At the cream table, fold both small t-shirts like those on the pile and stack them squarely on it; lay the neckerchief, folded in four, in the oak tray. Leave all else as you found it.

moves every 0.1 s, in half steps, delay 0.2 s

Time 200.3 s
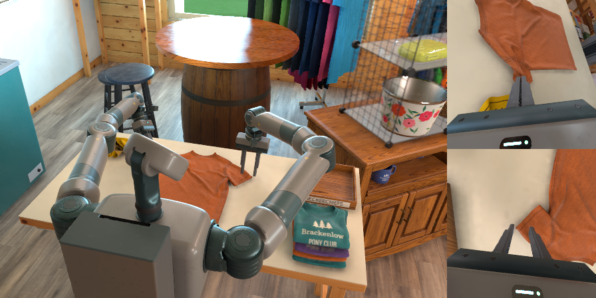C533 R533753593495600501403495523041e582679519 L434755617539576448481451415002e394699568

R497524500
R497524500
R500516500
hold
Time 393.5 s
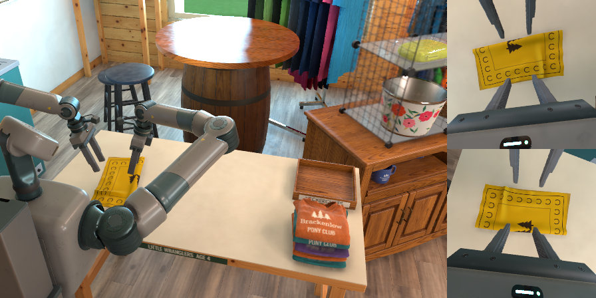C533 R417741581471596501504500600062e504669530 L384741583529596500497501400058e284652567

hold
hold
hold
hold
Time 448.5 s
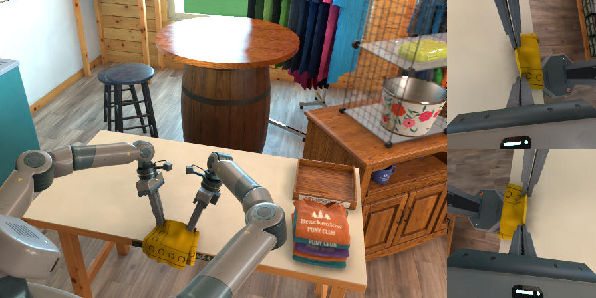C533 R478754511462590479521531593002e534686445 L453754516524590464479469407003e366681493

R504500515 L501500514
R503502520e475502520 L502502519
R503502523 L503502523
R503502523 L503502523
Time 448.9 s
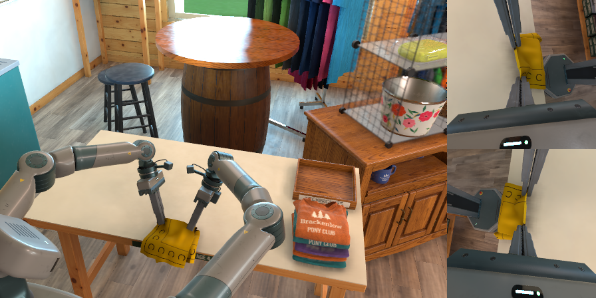C533 R479754512462590479521531593002e533686446 L454754518524590464479469407003e368682493

R504502522 L504502525
R504502522 L504502525
R503502520 L505502519
R502500516 L501500514500498500500
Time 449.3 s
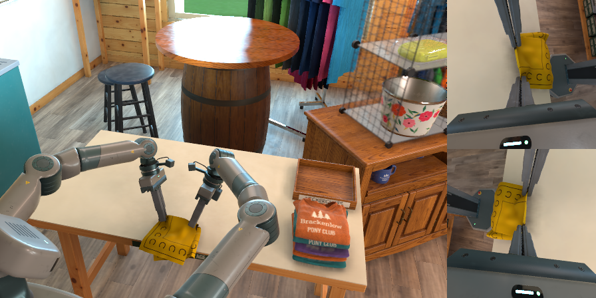C533 R480755517462590479521531593002e530686449 L455755523524590464479469407003e372684493

hold
L498500501
R499500498
hold
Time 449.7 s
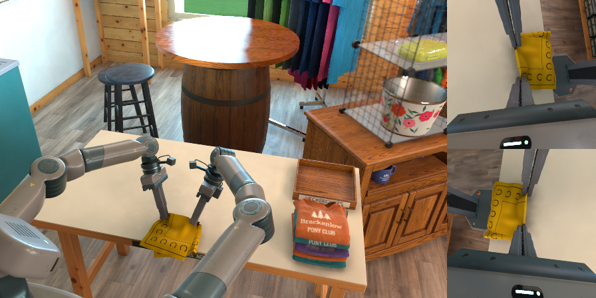C533 R480755520462590479521531593002e527687451 L455755525524590464479469407003e375686492

hold
R499498498
hold
L499498498502500499511
L498496501
L498488504506502498516
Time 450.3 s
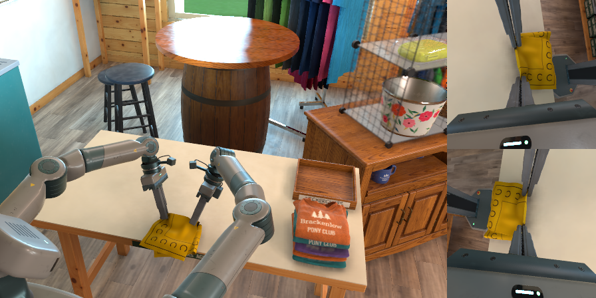C533 R481755520462590479521531593002e526687451 L455755526524590464479469407003e376686492

L492468509510502497500
L485446514516502498505e478456497
L479436512523500497500e456438499
L474440505528500496500e439430497
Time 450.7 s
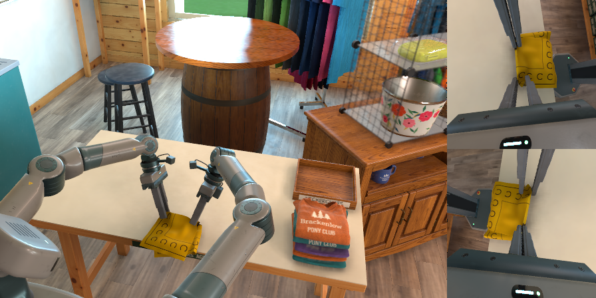C533 R481755520462590479521531593002e526687451 L455753527525591468478473406027e374685492

L470448490534500494500
L466452476536500495505
L465456461539500495500
L465462451540500497503
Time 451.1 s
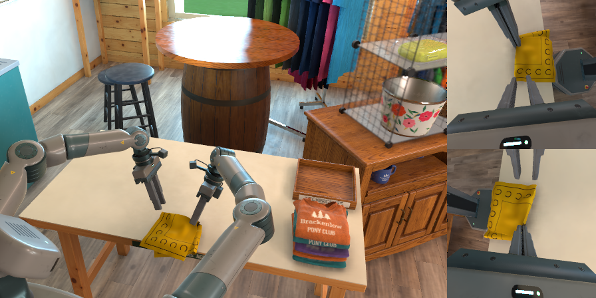C533 R481755520462590479521531593002e526687451 L451743528527595484478490403032e363672492

L467470447540500497500
L470478445539500495503
L474488444540500497500
L478498446539498498500e493418455
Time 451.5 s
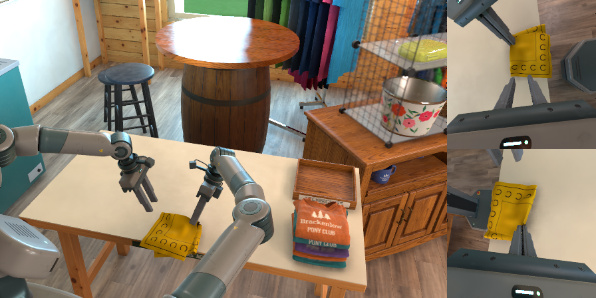C533 R480755520462590479521531593002e526687451 L445737520529595509478516404038e348656487

L480506445540496499500e514420453
L482510443540496499505e530430457
L482516441540496499500e538450468
L482518443540496499500e545472480
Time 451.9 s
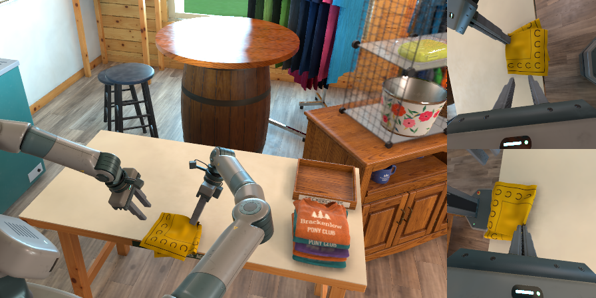C533 R480755520463590479521531593002e526687451 L441737511530590532480539410043e344641479

L484520447539496498500e550494496
L486522453540496497504e560514509
L487524454541498494500
L489528456539500492500
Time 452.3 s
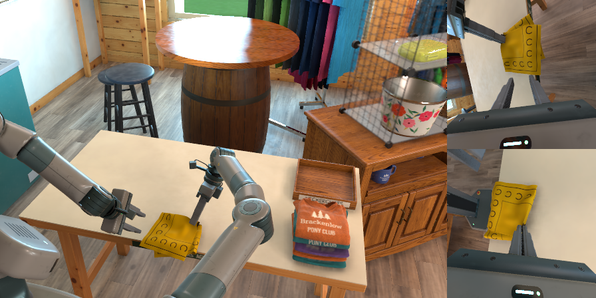C533 R481755520462590479521531593002e526688451 L438740501530579554482560422047e351634474

L490532457540502489500
L491538462540502489503e603584534
L493542468540500489500e616600532
L494544476540500489500e620612524
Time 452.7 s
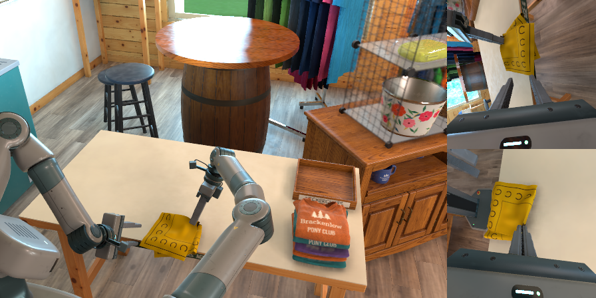C533 R480755520463590479521531593002e526688451 L436746494533562571486578439050e363641478

L495548484540500489500e616628519
L496550488540500489500e608634512
L498544491534500491500e589620504
L499534493525500493500
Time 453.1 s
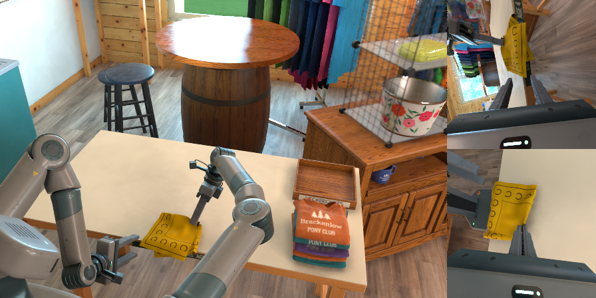C533 R481755520463590479521531593002e526688451 L435754490537541583491591459050e383660483

L499520496515500496500
hold
hold
hold
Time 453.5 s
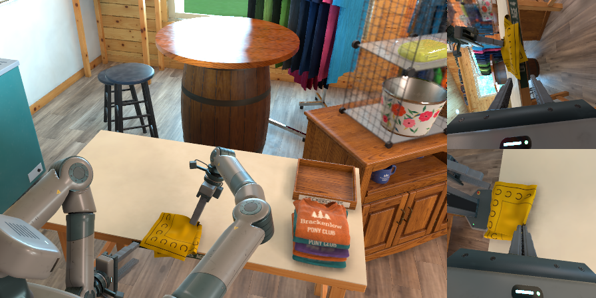C533 R481755520462590479521531593002e526687451 L436760489539528588494596472050e396677483

L498500504501498502497
L499502508
L502502516503498500495
L503502520503500500493
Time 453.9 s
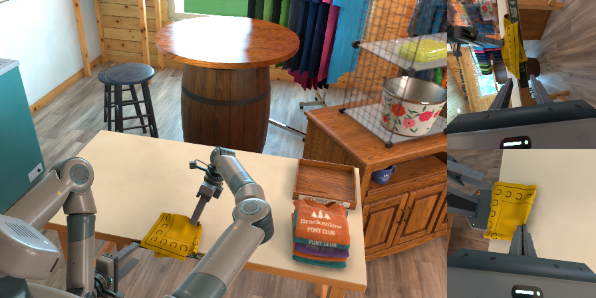C533 R481755520462590479521531593002e526687451 L435760489538527588494596473047e397678483

L506502524503500500500
L506502524503500500500
L507500522
L507498522502500499495e496488498
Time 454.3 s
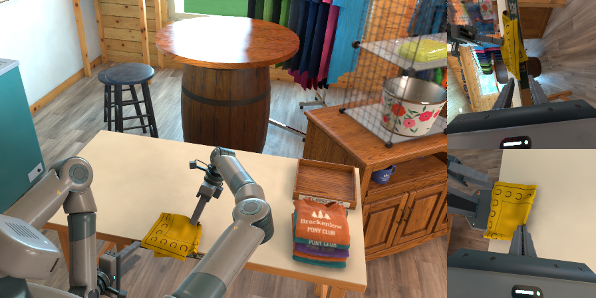C533 R481755520462590479521531593002e526687451 L437761493538526589494597475040e396678484

L507498522500500500500e499482496
L507498522e499480496
L506498521e498484497
L504498515e496492498
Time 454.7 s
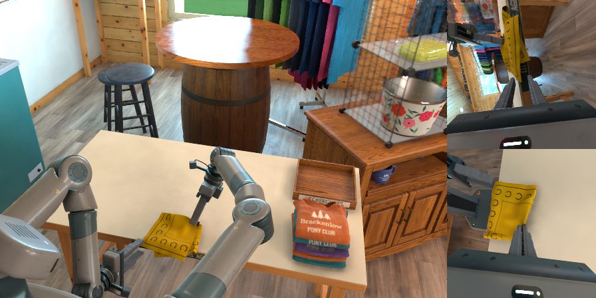C533 R481755520462590479521531593002e526688451 L438761497538525589494597476035e396676483

Le497494500
hold
L499498498
hold
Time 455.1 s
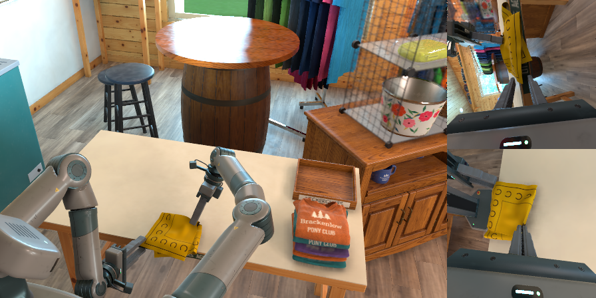C533 R481755520462590479521531593002e526687451 L439761500538525589494597475035e396674483

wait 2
L499498498499500498489
L500496497499500498479
L499494498e500494497
L500494500500500500493
